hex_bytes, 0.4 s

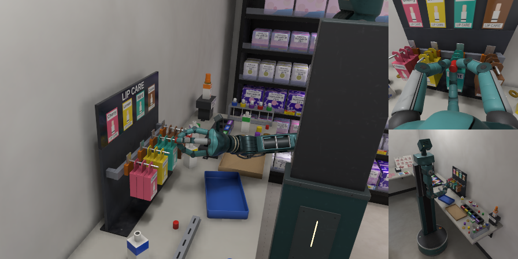R -21 474 959, -100 2 7, 7 50 86, 14, tips 0 -14 152, 14 8 151, -14 8 152. Base. Camera 708, 2 41 91, 100 -5 0

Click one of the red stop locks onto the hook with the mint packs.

7FC8017D2800800800FFE8008008008018018008027F27FF800800800
